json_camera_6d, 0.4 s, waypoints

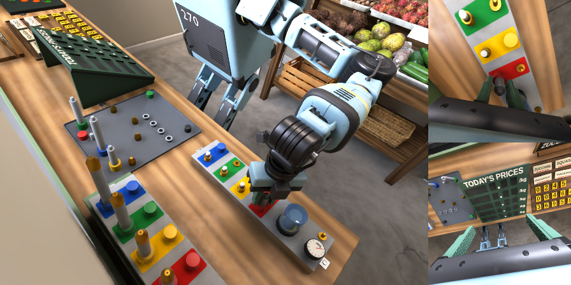R -402 -516 676, -12 67 73, -68 -59 43, 110. L 119 136 584, -12 67 73, 99 1 15, 30. Base. Camera 575, 12 -67 -73
{"right": {"position": [-0.402, -0.516, 0.676], "rotation": [-0.719, 0.449, -0.531, -0.684, -0.591, 0.427], "gripper": 0.110}, "left": {"position": [0.119, 0.136, 0.584], "rotation": [-0.088, -0.744, 0.663, 0.989, 0.015, 0.149], "gripper": 0.030}, "base": [0.000, 0.000, 0.000]}

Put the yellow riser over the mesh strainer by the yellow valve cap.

{"right": {"position": [-0.402, -0.517, 0.676], "rotation": [-0.719, 0.449, -0.531, -0.684, -0.591, 0.427], "gripper": 0.110}, "left": {"position": [0.118, 0.080, 0.526], "rotation": [-0.124, -0.742, 0.658, 0.985, -0.011, 0.173], "gripper": 0.030}, "base": [0.000, 0.000, 0.000]}
